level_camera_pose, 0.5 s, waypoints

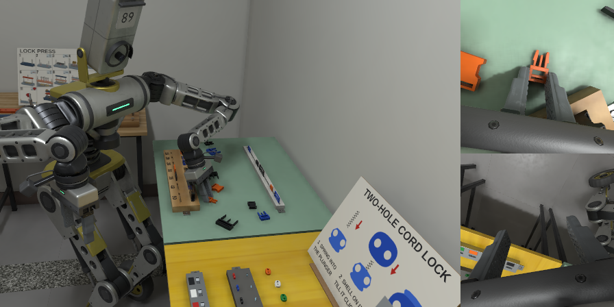R -295 568 706, 0 100 -1, -76 0 65, 70. L -26 775 1182, 36 92 -16, -42 0 -91, 21. Base. Camera 790, 3 45 89, 100 -7 0
R426642427500600499424500565070 L494694545536592484458500409021 B500500500

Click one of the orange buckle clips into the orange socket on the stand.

L493683549529594484461496408000
